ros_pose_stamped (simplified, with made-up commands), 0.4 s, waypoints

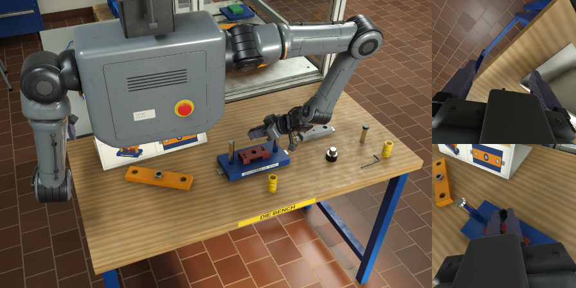R 235 -373 131, 56 60 -57, 73 -68 0, 12. L 379 300 132, 0 0 -100, 63 -77 0, 94. Base. Camera -938 119 1144, 73 -22 -64, -29 -96 0
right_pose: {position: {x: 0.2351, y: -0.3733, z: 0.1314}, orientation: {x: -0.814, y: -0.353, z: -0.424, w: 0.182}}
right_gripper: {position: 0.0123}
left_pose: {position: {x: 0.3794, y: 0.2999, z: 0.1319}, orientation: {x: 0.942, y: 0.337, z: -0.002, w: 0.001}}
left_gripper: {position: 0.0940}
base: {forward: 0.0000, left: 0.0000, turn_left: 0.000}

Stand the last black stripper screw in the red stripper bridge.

right_pose: {position: {x: 0.2094, y: -0.3425, z: 0.1004}, orientation: {x: -0.767, y: -0.364, z: -0.478, w: 0.223}}
right_gripper: {position: 0.0000}
left_pose: {position: {x: 0.3793, y: 0.3000, z: 0.1320}, orientation: {x: 0.942, y: 0.337, z: -0.002, w: 0.001}}
